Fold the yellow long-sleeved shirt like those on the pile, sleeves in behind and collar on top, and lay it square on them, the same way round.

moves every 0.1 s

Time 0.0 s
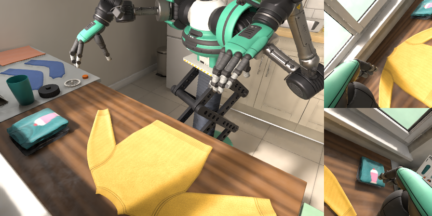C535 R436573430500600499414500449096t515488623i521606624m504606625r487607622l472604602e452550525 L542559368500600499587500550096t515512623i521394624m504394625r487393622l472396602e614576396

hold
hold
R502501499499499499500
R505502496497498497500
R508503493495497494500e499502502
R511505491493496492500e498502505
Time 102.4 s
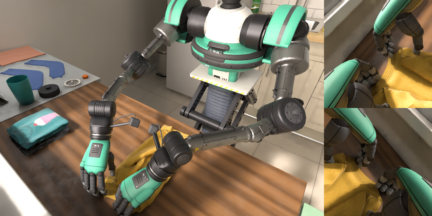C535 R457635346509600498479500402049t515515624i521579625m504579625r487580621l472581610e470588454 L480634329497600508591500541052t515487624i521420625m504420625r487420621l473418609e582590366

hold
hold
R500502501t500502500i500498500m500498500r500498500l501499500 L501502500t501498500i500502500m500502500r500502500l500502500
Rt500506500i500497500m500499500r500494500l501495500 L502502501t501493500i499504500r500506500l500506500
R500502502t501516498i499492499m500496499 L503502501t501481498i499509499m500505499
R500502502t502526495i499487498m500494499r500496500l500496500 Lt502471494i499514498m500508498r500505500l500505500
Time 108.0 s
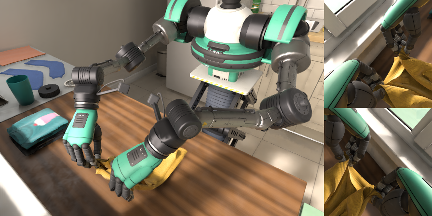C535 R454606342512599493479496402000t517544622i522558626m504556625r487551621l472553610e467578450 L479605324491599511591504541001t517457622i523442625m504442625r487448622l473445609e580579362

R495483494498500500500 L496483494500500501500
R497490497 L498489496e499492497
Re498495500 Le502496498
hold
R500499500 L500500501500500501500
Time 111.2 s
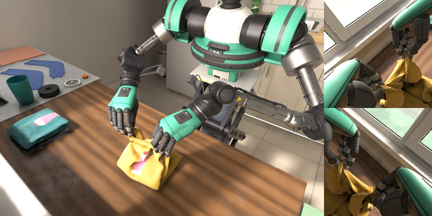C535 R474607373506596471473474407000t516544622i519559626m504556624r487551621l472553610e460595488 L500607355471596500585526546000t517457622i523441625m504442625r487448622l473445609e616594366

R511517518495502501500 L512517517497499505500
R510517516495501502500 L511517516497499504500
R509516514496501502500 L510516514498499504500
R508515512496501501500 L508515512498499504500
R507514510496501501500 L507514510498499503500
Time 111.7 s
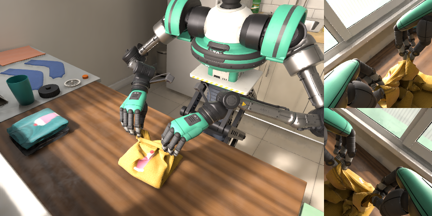C535 R480616381502593463471465411000t516544622i519559626m504556624r487551621l472553610e464600501 L505616363463593494581536547000t517457622i523441626m504442626r487448622l473446609e626598373

R505513508496501501500 L506512509499499503500t501477489
R504513507497501501500 L505512507499499503500
R504512506497500501500 L504512505498499503500i497518493
R503510505497500501500 L503510504498499503500r500501500
R502506503 L501506503499500502500
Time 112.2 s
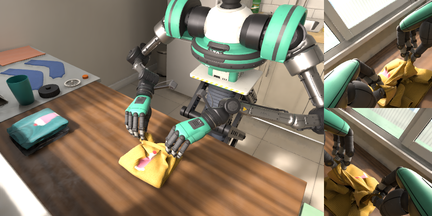C535 R482623384500590457471458414000t516544622i519559626m504556624r487551621l472553610e468602509 L507623367457590491578542547000t516456622i521441626m504442626r487448622l473446609e631601378

Lt502477488
hold
hold
R502500503499500500500 L503499503
R504500507 L506499506499500501500
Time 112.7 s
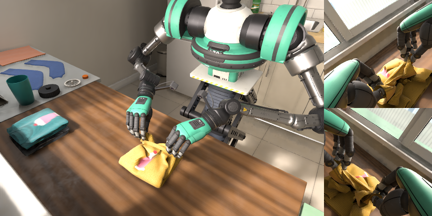C535 R483623385500590456471458414000t516544622i519559626m504556624r487551621l472553610e469603510 L508623368457590490578542546000t516456622i520441626m504442626r487449622l473446609e632601379

R504500508499500501500 L507500507
R504500508499500501500e500497508 L506500507499500501500
R504500507499500500500e500497508 L505500507500500501500
R503500506499500500500e501499507 L504500506500500501500
R503500506499500501500e502500507 L504500506500500501500
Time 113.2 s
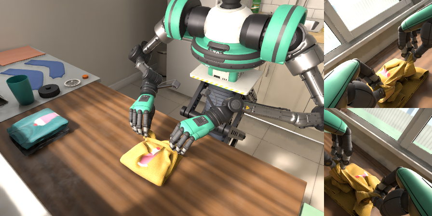C535 R485623389499589454471456415000t516544622i519559626m504556624r487551621l472553610e469602514 L510623371455589490577545546000t516456622i520441626m504442626r487449622l473446609e636601381

R503500506e502500506 L504500505499499501500
R503501505499500500500e502499506 L504501505
R503502504e502500505 L504502505500500501500
R503502504499500500500e502500505 L504502504
R503503504 L503503504
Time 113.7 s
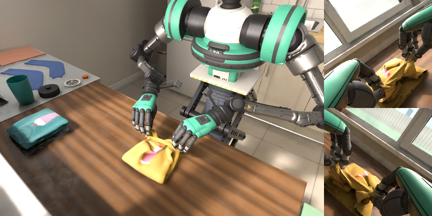C535 R486624392499588452471454416000t516544622i519559626m504556624r487551621l472553610e470602517 L512624374454588489576546546000t516456622i520441626m504442626r487449622l473446609e638602383

R502504503499500501500 L502504504499500501500
R501504503 L502504503
R501503502 L502502502
hold
L500500500
hold
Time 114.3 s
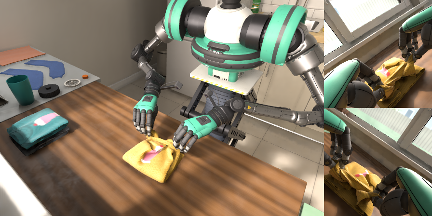C535 R487626393498587452472453416000t516544622i519559626m504556624r487551621l472553610e471602519 L513626375453587488576547545000t516456622i520441626m504442626r487449622l473446609e639602385

Rt503523489m500493497 L500500500t502477489
R501501500501500499500t502516493i501485494m500495498r500501500l500502500 L500501501500500499500t501483493i500515495m500508497r500499500l500499500
R502502500502500499500t500502500i501493498m500500499r500505500l500505500 L499502502501500498500t500497499i501507498m500503498r500495500l500495500
R502502500t499492502i501499499m501502500r500507500l500507500 L499503502501500498500t499507502i501502499m500500499r500493500l500494500
R502502500502501499500t498490502i500500499m500503500r500506500 L499502502501500498500t498509502i500500499r500494500l500494500
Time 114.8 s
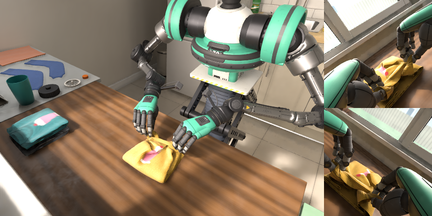C535 R487627393499589453471455415002t516540623i521558625m504557625r487557621l472558610e471602518 L513627376455589489577545546005t516461624i521442625m504441625r487443621l473441609e638603385

R502502500503501499500t498488502i500503500m500505501r500506500l500506500 L500501501502500498500t498510502i500497500m500497500r500494500l500494500
R502501501t499494501m500503501r500503500 L501501501i500497500m500498500r500497500l500497500
R501502502502500499500t500495500i500504500m500504500r500505500l500505500 L502502501501500498500t500505500i500496500m500496500r500495500l500495500
R501501502502500499500t500499500i500502500m500502500r500502500l500502500 L502501502501500498500t500500499i500499500m500499500r500498500l500498500
R501501502502499500500t500496500i500505500m500505500r500505500l500505500 L501501502501500498500t500503499i500495500m500495500r500495500l500495500
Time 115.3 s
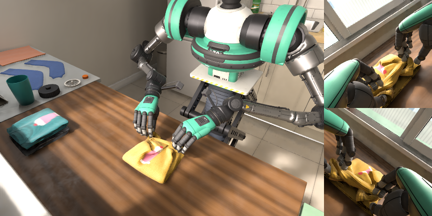C535 R488628393500590457470459414017t515531625i521562625m504563625r487563621l472565610e471603517 L513628377458590491578541547016t515469624i521438625m504438625r487437621l473435609e638603384

R502501502502499500500t500498500i500502500m500502500r500502500l501502500 L502501502501500498500t500501500i500498500m500498500r500498500l500498500
R502500502503500499500t500494500i500506500m500505500r500506500l501506500 L502501502501500498500t500506500i500494500m500494500r500494500l500494500e500496495
R502500503m500504500 L502500502501500498500l500496500e500496495
R501500502 L502500502
Ri500501500 L501500501
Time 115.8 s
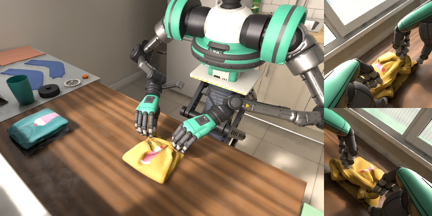C535 R489628395501592460470462412029t514525625i521569625m504569625r487570621l473571610e470602517 L515628378461592492579538548029t515475624i521431625m504431625r487430621l473429609e638602383

hold
hold
R503501500502500500500 L500501502501501498500
R505503500504499500500 L501503504501501496500
R506504501504499500500 L501504505501501496500
R506504501504499500500 L501503505500501496500
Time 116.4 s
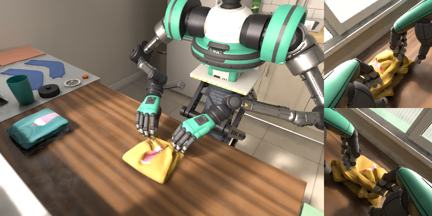C535 R491629395501593464471466411030t514524625i521569625m504569625r487570621l473571610e470602515 L515630379465593494581534547029t515475624i521431625m504431625r487430621l473429609e636602382

R506503502504499500500 L502503505500501496500
R505502503505499500500 L502503505501501496500
R504502503504498500500 L502502505501502496500
R504502503504498500500 L502502504501502496500
R503502504504498500500 L503502504501502496500
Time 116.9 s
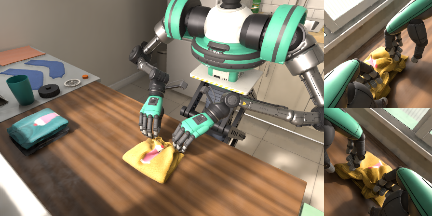C535 R493631397502596471473473407030t514524625i521569625m504569625r487570621l473571610e470603513 L516631381472596496585527545029t515475624i521431625m504431625r487430621l473429609e635602381

R504502504504498500500 L503502505501502496500
R504502504504498500500 L503501505501502496500
R504502504505498500500 L503501505501502496500
R504501505505498500500 L503502504501502496500
R504501505504498500500 L503502505501502496500
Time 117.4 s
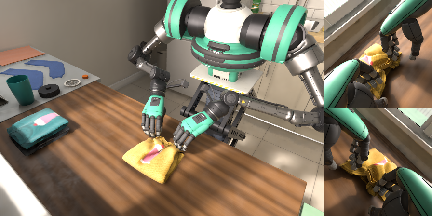C535 R495632399503598480477481405029t514524625i521569625m504569625r487570621l473571610e468602511 L518632384479598499588519543029t515475624i521431625m504431625r487430621l473429609e633601380

R504501504504498500500 L503501505500502496500
R504502505504498500500 L504501505500502496500
R503501505504498500500 L504502505501502496500
R503501505504499500500 L504502505501501496500
R503501505504499500500 L504501505501501496500
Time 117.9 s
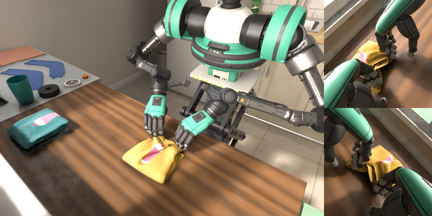C535 R497633402503599487480488403029t514524625i521569625m504569625r487570621l473571610e468602510 L521634387487599500591512540029t515475624i521431625m504431625r487430621l473429609e632601379

R503501506504499500500 L504500504501501496500
R502500504 L502500503501501498500
R501500501 L501500501
hold
hold
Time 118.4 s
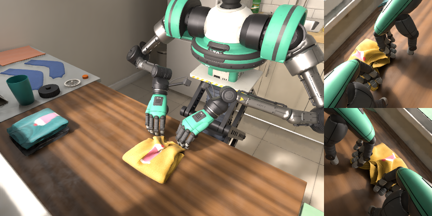C535 R498634404503600491481491402029t514524625i521569625m504569625r487570621l473571610e467601510 L522634388490599502592509539029t515475624i521431625m504431625r487430621l473429609e632601378

hold
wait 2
R500490501i500501500m500501500r500501500l500501500 L500491499500501499500i500499500l500499500
R500481502501500500500t501498500i500502500m500502500r500502500l500502500 L501482499t500501500m500499500r500499500
R500479501502501500500m500502500 L502479499500501498500l500499500
R499481501502502500500t500498500i500502500m500502500l500502500 L503482497499502498500t500502500i500499500m500498500r500499500l500498500
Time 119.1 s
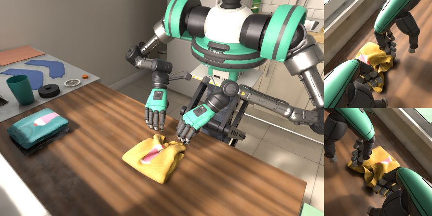C535 R498626404503600492480493402033t515523625i521571626m504571625r487571621l473573610e466601508 L522627388492600502592507537031t514476624i521430625m504430625r487429622l472428609e630600376

R500483500502502501500t500498500i500502500m500502500r500502500l500502500 L503483497499502498500
R500486500502502501500t500498500i500502500m500502500e496498490 L504485496500501498500t501502500i500498500r500499500l500498500
R499488499501503500500t500497500i500503500m500503500r500503500l500503500e496498490 L505487496500501499500m500499500
R499490498501505500500i500502500m500502500 L505488494500502499500t500502500i500498500m500498500r500498500l500499500
R498491495502507500500t500495500i500504500m500504500r500505500l500505500 L506490491l500499500
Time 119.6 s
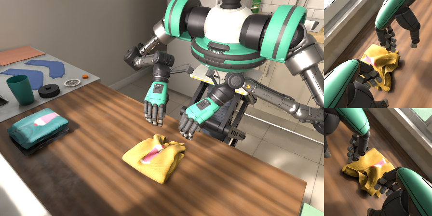C535 R498620404502600495473495404040t515520625i521574626m504574625r487575621l473577610e465601502 L525619385495600501594505535036t515478624i521428625m504428625r487428622l472426609e630597373

R496491492502509501500t500498500i500502500m500502500r500502500l500502500 L506490488500501499500t500502500i500498500m500498500r500498500l500498500
R496492491502512501500t500494500i500506500m500506500r500506500l500506499 L507490486500501498500i500499500m500499500
R495493490502514501500t500498500i500502500m500502500r500501500l500501499 L508490483500501498500t500502500i500498500m500499500r500498500l500498500
R494494488502515500500t500494500i500506500m500506500r500506500l500505500 L509491480500501499500i500499500m500499500
R494494487502515500500t500498500i500501500m500501500r500502500l500502500 L510492478500502499500t500502500i500498500m500498500r500498500l500498500
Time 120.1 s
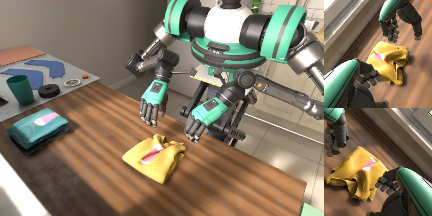C535 R495616398501600498450499413053t515513625i521581626m504581625r487581621l473584609e468604490 L530614376497600501594502533040t515481624i521425625m504426625r487425622l472423609e634590370

R494494487501516501500t500493500i500506500m500506500r500507500l500507500 L511493476
R494495487501516501500t500498500i500502500m500502500r500502500l500502500 L511493473499501499500t500502500i500498500m500498500r500498500l500498500
R495496488501516500500t500493500i500507500m500507500r501506500l500503500 L512494471499501499500
R495498488501516500500t500498500i500502500m500502500r501502500 L513494469500501499500t500503500i500498500m500498500r500498500l500498500
R496499489501516501500t500493500i500506500m500506500r500506500l501503499 L514495467500501499500t500502500
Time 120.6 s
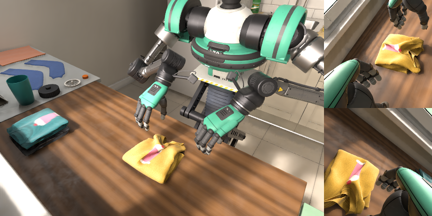C535 R491614392500600500426500432065t515507625i521587626m504587625r488588622l472589609e472605476 L536610360499600501595501530046t515484624i521423625m504423625r487422622l472420609e642580369

R497499490500515501500t500497500i500503500m500503500r500503500l500503499 L514496465499501499500t500502500i500498500m500498500r500498500l500498500
R499499489500514500500t500495500i500505500m500505500r500505500l500505498e501492481 L515497463499502500500t500502500m500498500l500498500
R500500489500513500500t500496500m500504500l499505498e476467480 L515497462t500502500i500498500m500498500r500497500l500498500
R499500490500514500500i500504500m500504500r500504500l500503499e466452479 L514498465500501499500m500498500l500498500
R497500491500515500500t500497500i500503500m500503500r500503500e474453479 L512500471
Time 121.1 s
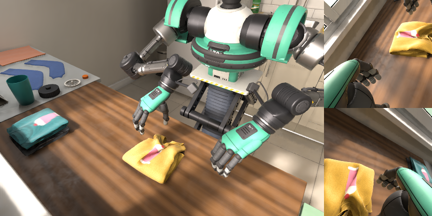C535 R491614386500600500411500455079t515500625i521594626m504594626r488594622l472595607e467594465 L544609341500600500596500528051t514486624i521420625m504420625r487419622l472417609e648572369

R499500490500514500500l500501500e485460478 L507500483
R500501490500514500500t500497500i500502500m500502500r500502500l500502499e493465478
R501501490500514499500l500502499e498470479
R502501489500514499500i500502500m500502500r500502500l500502499e503474479
R503502489500514500500e506478479
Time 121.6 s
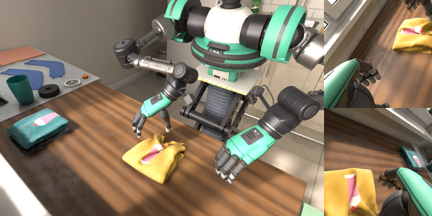C535 R491615380500600500402500481085t514497625i521597626m504597626r488597622l473595607e463576453 L545609338500600500596500528051t514486624i521420625m504419625r487419622l472417609e648572369

R504502489500514500500t501499500i500501500m500502500r500502500l499503499e509481480
R504503489500514500500r500501500e511484481
R504503488500514500500l500502499e513486481
R505505489500514500500e514489482
R505505490500513500500e514492484
